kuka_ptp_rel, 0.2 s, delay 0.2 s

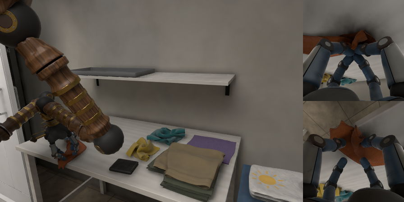R joints 49 33 -122 126 14 -108 68, 372 0 32, 23 -7 -97, 95 24 21, 56, tips 0 -38 179, 38 0 179, 0 38 179, -38 0 179. L joints 28 -10 -28 121 15 -98 -91, 519 121 31, 23 -34 -91, 11 94 -32, 7, tips 0 17 169, 11 1 166, 0 -10 167, -8 3 165. Torso joints 433. Base. Camera -270 -843 545, 86 45 -25, 46 -89 -3

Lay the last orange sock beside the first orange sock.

R: PTP_REL {A1 -0.02, A2 0.01, A3 0.10, A4 0.01, A5 0.04, A6 -0.03, A7 -0.06}
R: GRIP(55.5)
L: PTP_REL {A1 -0.02, A2 0.16, A3 -0.04, A4 -0.01, A5 0.05, A6 -0.10, A7 0.12}
L: GRIP(28.0)
L: SET_thumb({thumb_x 0.0, thumb_y 2.0, thumb_z 1.7})
L: SET_index({index_x 3.7, index_y 0.0, index_z 2.6})
L: SET_middle({middle_x 0.0, middle_y -4.0, middle_z 2.1})
L: SET_ring({ring_x -3.2, ring_y 0.2, ring_z 2.7})
